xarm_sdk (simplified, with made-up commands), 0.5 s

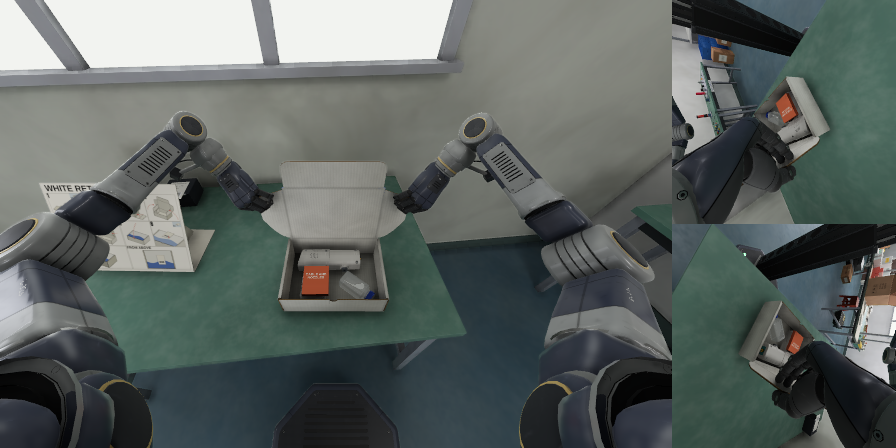R 589 -201 1012, 50 38 -78, -84 41 -35, 10, tips 15 31 124, 21 56 125, 4 58 125, -13 57 122, -28 56 109. L 589 214 1014, 50 -38 -78, 85 40 35, 9, tips 15 -32 125, 21 -54 126, 4 -58 126, -12 -59 121, -28 -54 109. Base. Head 0 48. Camera 113 0 1452, 67 0 -75, 0 -100 0
right.set_servo_cartesian([588.5, -200.9, 1011.9, -155.9, 31.7, -102.5])
right.set_gripper_position(93)
right.move_thumb(15.0, 31.2, 124.1)
right.move_index(20.9, 55.9, 125.0)
right.move_middle(3.8, 57.5, 125.3)
right.move_ring(-12.7, 57.1, 121.9)
right.move_little(-27.5, 55.9, 109.4)
left.set_servo_cartesian([589.4, 214.5, 1014.1, 155.8, 31.7, 102.1])
left.set_gripper_position(77)
left.move_thumb(14.9, -32.2, 124.7)
left.move_index(21.2, -54.2, 126.2)
left.move_middle(3.7, -57.6, 126.0)
left.move_ring(-12.4, -59.1, 121.2)
left.move_little(-27.8, -54.1, 109.1)
base.move(0.0, 0.0, 0.0)
head.move(0.0, 48.1)

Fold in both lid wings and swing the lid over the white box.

right.set_servo_cartesian([588.6, -201.1, 1012.0, -155.9, 31.8, -102.6])
right.set_gripper_position(0)
right.move_thumb(16.3, 45.0, 119.9)
right.move_index(20.5, 48.3, 122.3)
right.move_middle(3.8, 54.8, 123.8)
right.move_ring(-12.6, 56.2, 121.0)
right.move_little(-27.4, 54.0, 109.4)
left.set_servo_cartesian([589.5, 214.6, 1014.1, 155.8, 31.8, 102.2])
left.set_gripper_position(0)
left.move_thumb(16.9, -55.6, 116.2)
left.move_index(20.2, -43.1, 120.7)
left.move_middle(4.5, -49.6, 122.0)
left.move_ring(-12.4, -57.7, 120.7)
left.move_little(-27.8, -52.7, 109.0)
base.move(0.0, 0.2, 0.0)
